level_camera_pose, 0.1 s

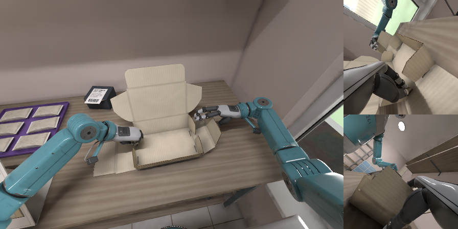R 141 466 373, -72 69 -5, -69 -72 -5, 96, tips 15 -12 123, 21 106 124, 4 106 125. L -153 510 312, -7 95 30, -97 1 -25, 0, tips 16 -37 124, 22 -48 125, 7 -50 125. Base. Head -11 48. Camera 557, 0 74 67, 100 0 0
R535617343428569495431428495096t500500500i500500500m500500500 L462627328493595530403501475000t500500500i500500500m500500500 B500500500 E500500

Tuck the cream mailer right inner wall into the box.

Rt500501500 L462629327492593536403502475000t505465481i497523486m498514492
